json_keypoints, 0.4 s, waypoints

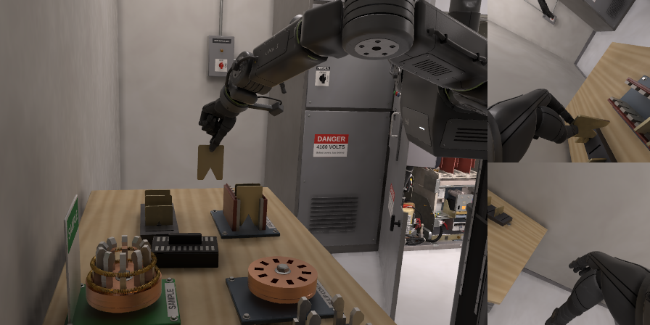R 466 -325 1130, 0 0 -100, 100 0 0, 81, tips 13 -10 103, 18 89 104, 3 90 105, -11 90 102, -24 88 86. L 573 81 1032, 36 5 -93, -36 93 -9, 0, tips 13 -32 104, 14 -43 105, 5 -37 53, -9 -35 47, -18 -35 43. Base. Camera 451 1049 1220, 5 -97 -22, -100 -6 4
{"right": {"points": [466.3, -325.0, 1250.2, 415.7, -324.9, 1130.3, 516.3, -324.8, 1130.1], "thumb": [12.5, -10.3, 103.3], "index": [17.8, 89.0, 104.3], "middle": [3.3, 89.6, 105.3], "ring": [-10.5, 89.9, 102.2], "little": [-23.7, 87.8, 85.8]}, "left": {"points": [530.7, 75.4, 1143.9, 569.8, 90.6, 1031.0, 577.0, 72.0, 1032.8], "thumb": [12.5, -31.9, 104.3], "index": [14.0, -42.8, 105.1], "middle": [5.3, -37.4, 52.8], "ring": [-8.6, -35.0, 47.0], "little": [-18.2, -35.0, 42.7]}, "base": [0.0, 0.0, 0.000]}

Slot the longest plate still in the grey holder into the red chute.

{"right": {"points": [466.4, -325.7, 1249.9, 415.9, -325.7, 1130.0, 516.5, -325.7, 1129.8]}, "left": {"points": [453.8, 66.8, 1125.5, 491.7, 82.1, 1012.2, 498.8, 63.5, 1013.8], "thumb": [13.6, -40.2, 101.7], "index": [16.1, -34.1, 102.5], "middle": [5.3, -37.5, 52.7], "ring": [-8.8, -35.2, 46.8], "little": [-17.9, -35.0, 42.7]}}
